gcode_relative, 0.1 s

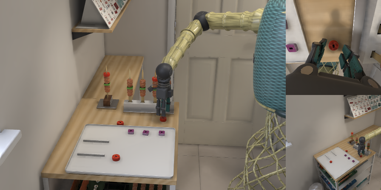R 633 -90 61, 0 0 -100, -20 -98 0, 50. Base. Camera 287 1757 1049, 22 -88 -43, -97 -24 0

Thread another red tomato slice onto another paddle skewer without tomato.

G91 G1 X0.1 Y-0.5 Z-10.5
